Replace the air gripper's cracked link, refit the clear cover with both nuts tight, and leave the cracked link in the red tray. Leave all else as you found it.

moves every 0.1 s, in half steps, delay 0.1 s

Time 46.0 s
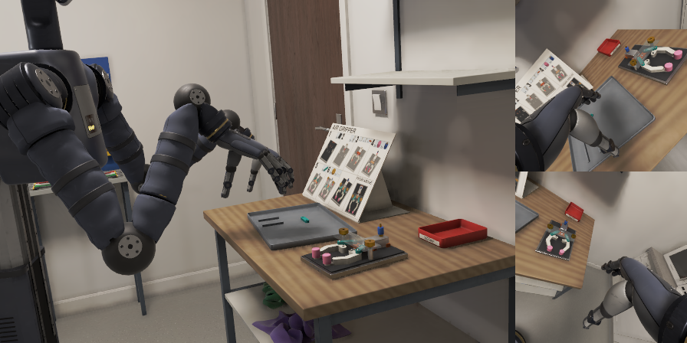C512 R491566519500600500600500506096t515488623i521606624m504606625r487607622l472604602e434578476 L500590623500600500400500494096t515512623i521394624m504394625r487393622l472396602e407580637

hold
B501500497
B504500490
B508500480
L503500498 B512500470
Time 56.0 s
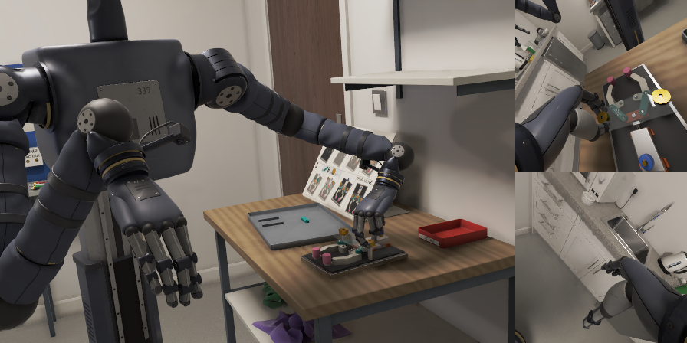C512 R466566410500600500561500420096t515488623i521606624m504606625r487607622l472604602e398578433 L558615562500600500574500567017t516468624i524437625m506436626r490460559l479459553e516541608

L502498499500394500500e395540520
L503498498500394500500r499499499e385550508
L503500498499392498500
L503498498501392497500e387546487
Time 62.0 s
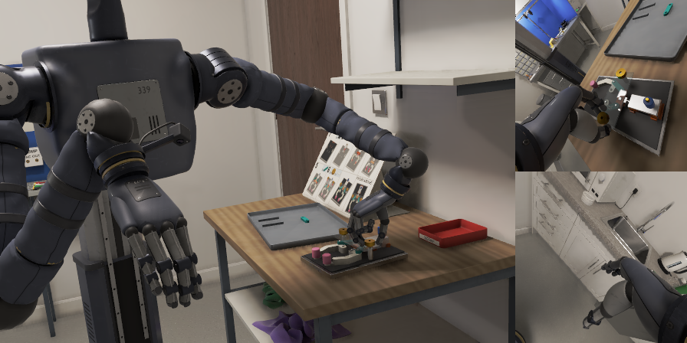C512 R466566410500600500561500420096t515488623i521606624m504606625r487607622l472604602e398578433 L559615562500600500596500473023t515473624i524434625m507435626r490460566l478460559e532532599

Lt500495500i500504501m500499500
Lt499500500i500504501
L500500500500488500500t500501500i500505500
L499500498499474498500t500493498i500503499m500504499
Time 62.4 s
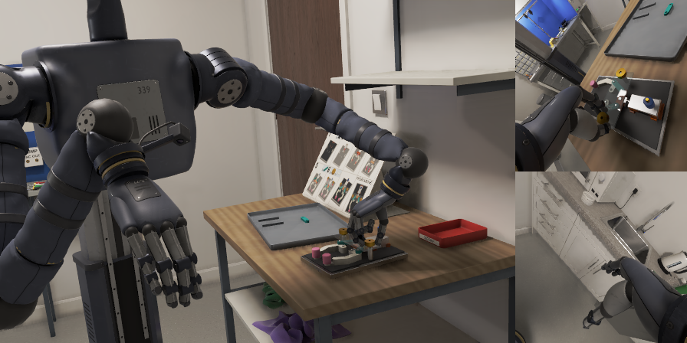C512 R466566410500600500561500420096t515488623i521606624m504606625r487607622l472604602e398578433 L559615562500600500597500476021t515472625i524438626m507433626r490460566l478460559e532532599

L499500498499454498500t501486497i499505498m500506498r500500497l500500498
L500498500500436500500l501500497
L500498500500416500500t501487496i498507497m499506497r500500497
L499500498500402500500t502487496r500500497l501499498e438530533
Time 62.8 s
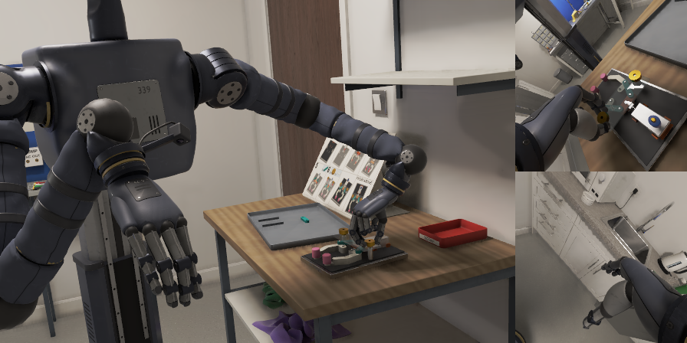C512 R466566410500600500561500420096t515488623i521606624m504606625r487607622l472604602e398578433 L559615562500600500597500522018t515469624i524437626m506435625r490460563l479460557e524538604

L499498498498396501500m500507498r500500497l500500498
L501498497499394498500t501485495i498509497r500500497l500500498
L501498497499392498500t501484495m500508497r500500497l500500498
L502498499500392500500t500483495i498510497l500499498
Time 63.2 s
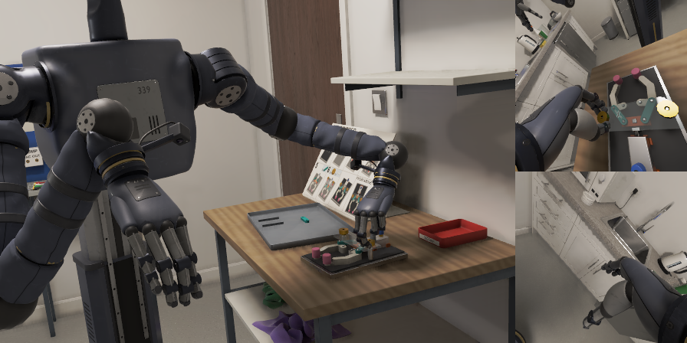C512 R465566410500600500561500420096t515488623i521606624m504606625r487607622l472604602e398578433 L558615562500600500561500580017t516468624i524437625m506435625r490460560l479460554e512543609

L503498498500394500500r500499498l500499498e390544509
L503498498499394498500l500499498
L503498498499394498500r500499498
L504498499500394500500e401528490
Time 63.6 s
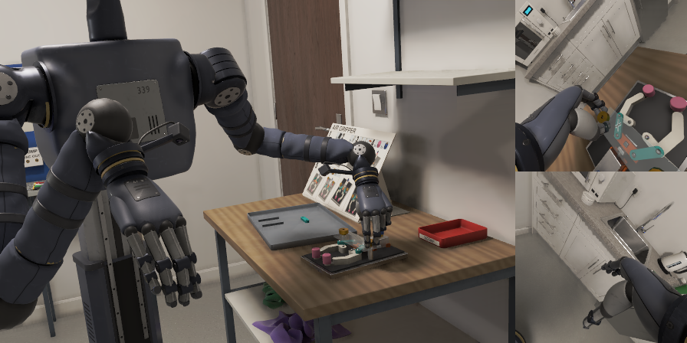C512 R465566410500600500561500420096t515488623i521606624m504606625r487607622l472604602e398578433 L558615562500600500475500597017t516468624i524437625m506435625r490459557l478459552e483553612

L504498499502392499500
L504498499501394497500t499483494r499498499e413552453
L504498499501398497500
L506498501502400499500
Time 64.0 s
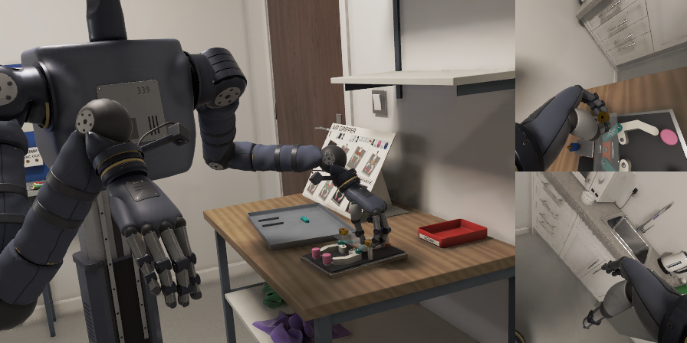C512 R465566409500600500560500420096t515488623i521606624m504606625r487607622l472604602e398578433 L558615561499600499419500559017t516468624i524437626m506436625r490458556l478459551e468560607

L506498501502398499500e462576400
L506500501502394499500e489556423
L504500502503394501500e520538451
L505498504501394502500e549530469
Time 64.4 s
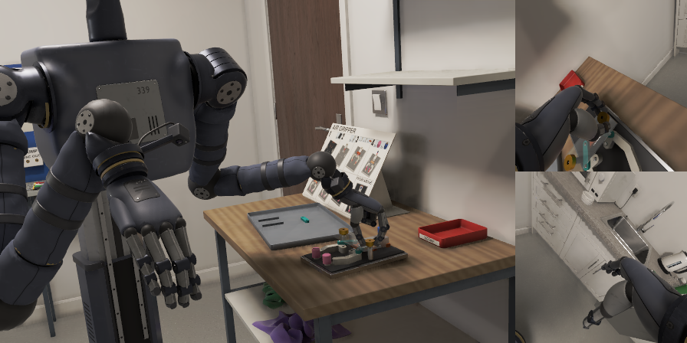C512 R465566409500600500560500420096t515488623i521606624m504606625r487607622l472604602e398578433 L558615561500600499401500485017t515469624i524438625m506436625r490457556l478459551e458575588

L505500504501392502500e574524481
L503498505503392501500e585528469
L503498505504392502500e580540429
L502498506504392502500
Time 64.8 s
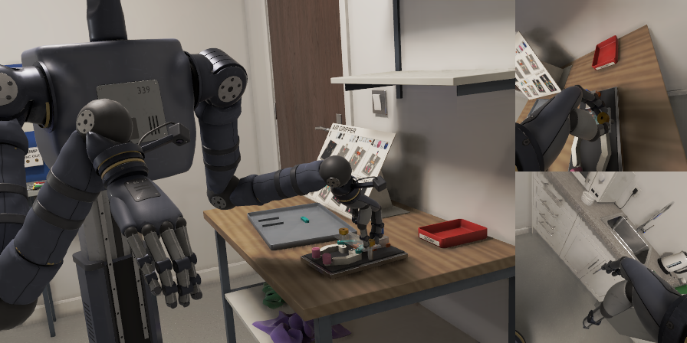C512 R465566409500600500561500420096t515488623i521606624m504606625r487607622l472604602e398578433 L559615561501600498441499419017t514470625i524439625m506437624r490457556l478459551e471581581

L502496506504402502500i499506498m500505499e560540370
L502496506504416502500e546534336
L501498504501434502500e536518343
L499498503501452502500t503481494i499504498m500504498e534500383
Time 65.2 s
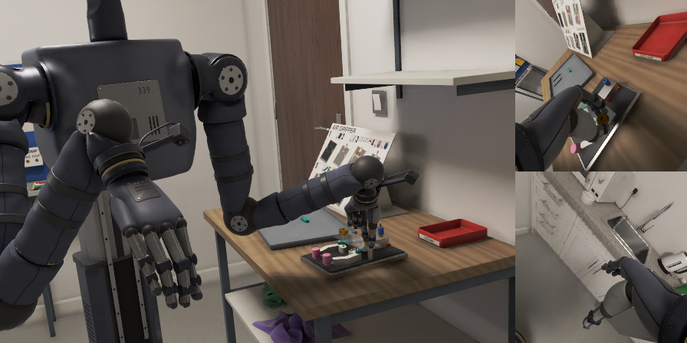C512 R465566409500600500560500420096t515488623i521606624m504606625r487607622l472604602e398578433 L559615561501600499511499401017t512471624i524440625m506437625r490457556l478459551e484590545

L499498503502468503500t501492498i500502499m500502499e526494427
L497498502502480503500t500501500i499500500m500500499
L497498502501496502500t500502500i500499500m500499500e504498485
L498496501500512500500t500503500i500497500m500497500
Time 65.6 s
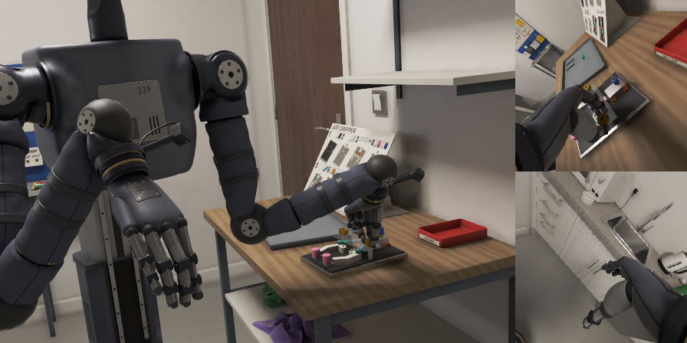C512 R466566409500600500561500420096t515488623i521606624m504606625r487607622l472604602e398578433 L559615562500600500527500404020t512473625i523439625m506437624r490457556l478459551e487589535

L500496500500534500500t500503500i500496500m500495501
L500496500502556499500t501508499i500489500m500490500r500502502l500501502
L500498500502578499500t502509500i500487501m500490501r500502506l500501503e438504590
L499500498500598500500t502506500m500493500r500500505l501503504e426496622
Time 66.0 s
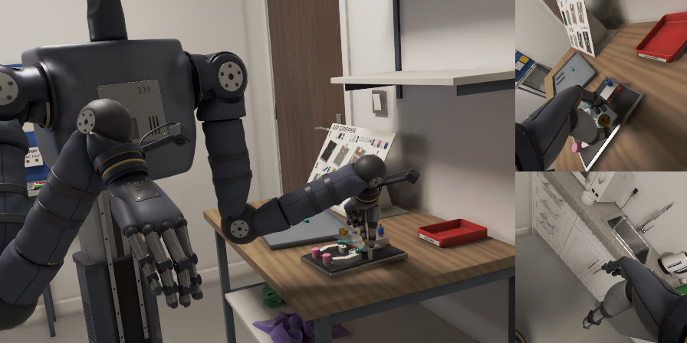C512 R466566409500600500561500420096t515488623i521606624m504606625r487607622l472604602e398578433 L559614562501600500496500400034t513479624i524431625m506429625r490459557l478459552e482590539

L500500500500608500500r500500503l501501505
L499500498500610500500t501500500i500498500m500499500r500500502e429468623
L499498498500610500500r500500502l500499503
L501498497500610500500r500500502l500500502e454432642
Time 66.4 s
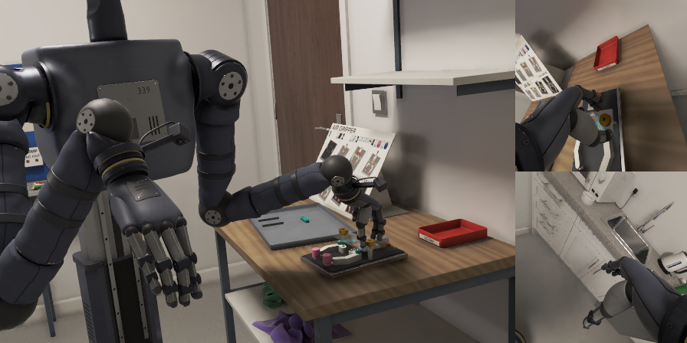C512 R465566410500600500561500420096t515488623i521606624m504606625r487607622l472604602e398578433 L559614562500600501419500441045t514483624i524424626m506424625r490459563l479461558e464584572

L501500497497610499500r500500502
L499500498497610499500r500500502
L498500501497608499500e522388637
L500500500497606499500r500501501
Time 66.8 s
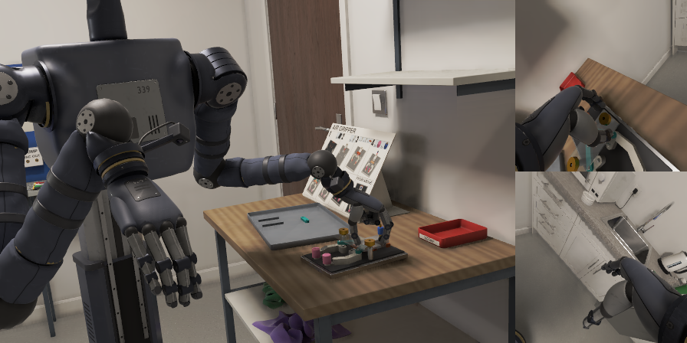C512 R465566410500600500561500420096t515488623i521606624m504606625r487607622l472604602e398578433 L558614562500600501402500518045t515483624i524423626m506424625r490459565l478461559e463563603

L503498501497596499500r500501501
L501498502500582500500e589374578
L501502502500574500500e578412541
L501502502498574501500e556470511
